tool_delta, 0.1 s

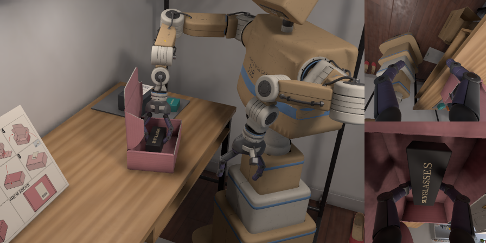R -70 856 1376, -5 95 -30, 99 2 -11, 48, tips 0 -32 146, 0 32 146. L 188 760 1037, -16 98 14, -99 -15 -8, 91, tips 0 54 146, 0 -53 147. Base. Camera 897, 2 49 87, 100 -3 0

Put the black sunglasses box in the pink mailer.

R502500506500500500485t500519495i500471491 L500500500500500500501t500500500i500500500 B500500500
